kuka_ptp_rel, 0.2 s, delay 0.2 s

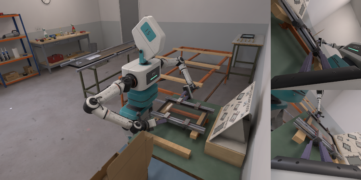R joints 68 94 -105 123 -11 38 -158, 331 -191 99, 26 91 -33, 78 0 62, 31. L joints 65 75 -111 100 6 66 -72, 330 173 96, 1 -100 0, -41 0 91, 31. Torso joints 376. Base. Camera 772 -1075 880, -53 71 -47, 81 58 -5

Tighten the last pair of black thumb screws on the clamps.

R: PTP_REL {A1 -0.01, A2 0.04, A3 -0.01, A4 0.08, A5 -0.07, A6 -0.16, A7 0.07}
R: GRIP(17.9)
L: PTP_REL {A1 0.03, A2 -0.01, A3 0.01, A4 0.03, A5 -0.02, A6 -0.01, A7 0.36}
L: GRIP(18.2)
